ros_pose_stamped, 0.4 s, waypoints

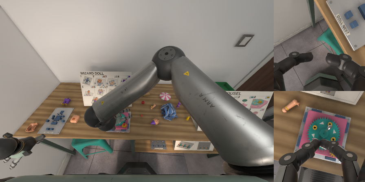R 423 148 124, 52 9 -85, 29 -96 7, 0, tips 0 -8 145, 23 100 132, 0 8 147, -23 102 129. L 275 598 72, 26 36 -89, 82 -58 1, 20, tips 0 20 129, 23 -103 129, 0 -18 130, -23 -103 129. Base. Head 0 46. Camera 133 4 677, 69 0 -72, 0 -100 0
right_pose: {position: {x: 0.4234, y: 0.1482, z: 0.1245}, orientation: {x: -0.951, y: -0.149, z: -0.272, w: 0.005}}
right_gripper: {position: 0.0000}
right_thumb: {thumb_x: 0.0000, thumb_y: -0.0077, thumb_z: 0.1451}
right_index: {index_x: 0.0230, index_y: 0.0998, index_z: 0.1317}
right_middle: {middle_x: 0.0000, middle_y: 0.0076, middle_z: 0.1467}
right_ring: {ring_x: -0.0230, ring_y: 0.1023, ring_z: 0.1292}
left_pose: {position: {x: 0.2748, y: 0.5985, z: 0.0717}, orientation: {x: -0.864, y: -0.447, z: -0.206, w: 0.103}}
left_gripper: {position: 0.0202}
left_thumb: {thumb_x: 0.0000, thumb_y: 0.0199, thumb_z: 0.1287}
left_index: {index_x: 0.0230, index_y: -0.1025, index_z: 0.1291}
left_middle: {middle_x: 0.0000, middle_y: -0.0180, middle_z: 0.1305}
left_ring: {ring_x: -0.0230, ring_y: -0.1027, ring_z: 0.1287}
base: {forward: 0.0000, left: 0.0000, turn_left: 0.000}
head: {pan: 0.000, tilt: 0.802}

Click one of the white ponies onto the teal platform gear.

right_pose: {position: {x: 0.4243, y: 0.1481, z: 0.1182}, orientation: {x: -0.951, y: -0.149, z: -0.272, w: 0.005}}
right_gripper: {position: 0.0004}
right_thumb: {thumb_x: 0.0000, thumb_y: -0.0031, thumb_z: 0.1430}
right_index: {index_x: 0.0230, index_y: 0.0891, index_z: 0.1393}
right_middle: {middle_x: 0.0000, middle_y: 0.0010, middle_z: 0.1438}
right_ring: {ring_x: -0.0230, ring_y: 0.0932, ring_z: 0.1369}
left_gripper: {position: 0.0206}
left_thumb: {thumb_x: 0.0000, thumb_y: 0.0206, thumb_z: 0.1288}
left_index: {index_x: 0.0230, index_y: -0.1021, index_z: 0.1297}
left_middle: {middle_x: 0.0000, middle_y: -0.0183, middle_z: 0.1304}
left_ring: {ring_x: -0.0230, ring_y: -0.1028, ring_z: 0.1286}
